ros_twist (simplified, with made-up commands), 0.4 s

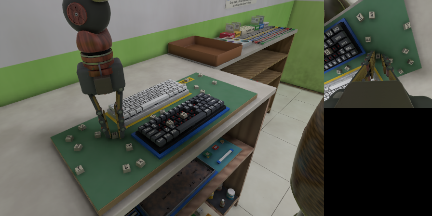R 455 498 45, 0 0 -100, 25 97 0, 20. Camera 45 595 364, 72 -43 -54, -53 -85 -3

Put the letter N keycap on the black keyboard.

twist: {linear: {x: -0.001, y: -0.001, z: 0.005}, angular: {x: 0.01, y: 0.01, z: -0.03}}
gripper: {position: 0.013}
